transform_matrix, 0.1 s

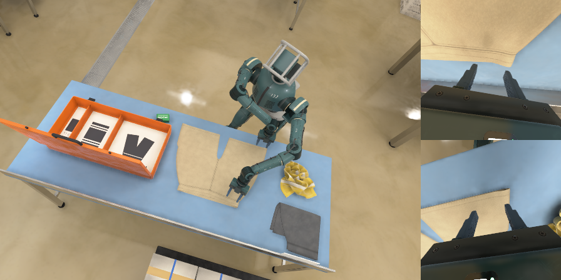R 272 209 67, 14 10 -98, -55 84 1, 60. L 689 342 64, 47 16 -87, -31 95 1, 59. Base. Camera 1261 451 1599, -41 -28 -87, -74 66 14
right matrix: -0.825 -0.547 0.140 0.272 -0.537 0.837 0.104 0.209 -0.174 0.010 -0.985 0.067; gripper: 0.060
left matrix: -0.824 -0.312 0.474 0.689 -0.267 0.950 0.161 0.342 -0.500 0.006 -0.866 0.064; gripper: 0.059
base: 0.000 0.000 0.000

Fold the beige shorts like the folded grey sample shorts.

right matrix: -0.826 -0.547 0.139 0.271 -0.537 0.837 0.104 0.209 -0.174 0.012 -0.985 0.061
left matrix: -0.824 -0.312 0.474 0.689 -0.267 0.950 0.161 0.342 -0.500 0.006 -0.866 0.059
